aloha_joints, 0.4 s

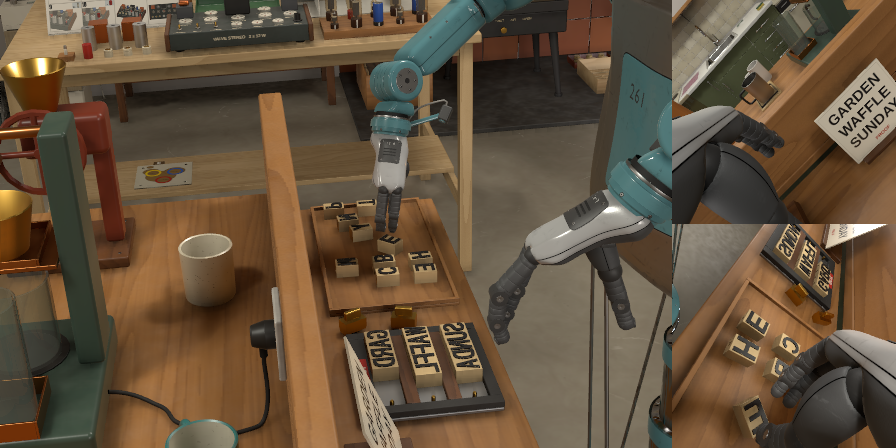R joints 15 79 -43 103 90 -42 -54, 344 -401 71, 0 -20 -98, 45 87 -18, 28, tips 15 25 124, 21 68 126, 4 68 126. L joints 52 84 -43 126 74 -65 28, 415 341 312, 0 0 -100, -97 26 0, 96, tips 15 12 123, 21 -106 124, 4 -106 125. Torso joints 444. Base. Camera 834 1122 853, -23 -87 -44, -96 28 -5
[0.912, 1.461, -0.747, 2.194, 1.294, -1.131, 0.488, 1.00, 0.015, 0.012, 0.123, 0.021, -0.106, 0.124, 0.004, -0.106, 0.125, 0.254, 1.373, -0.744, 1.806, 1.572, -0.727, -0.936, 0.29, 0.015, 0.025, 0.124, 0.021, 0.068, 0.126, 0.004, 0.068, 0.126, 0.444, 0.000, 0.000, 0.000]

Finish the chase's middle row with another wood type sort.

[0.912, 1.461, -0.747, 2.193, 1.294, -1.130, 0.488, 1.00, 0.015, 0.012, 0.123, 0.021, -0.106, 0.124, 0.004, -0.106, 0.125, 0.431, 1.196, -0.739, 1.575, 1.712, -1.224, -1.627, 0.29, 0.015, 0.025, 0.124, 0.021, 0.068, 0.126, 0.004, 0.068, 0.125, 0.444, 0.000, 0.000, 0.000]
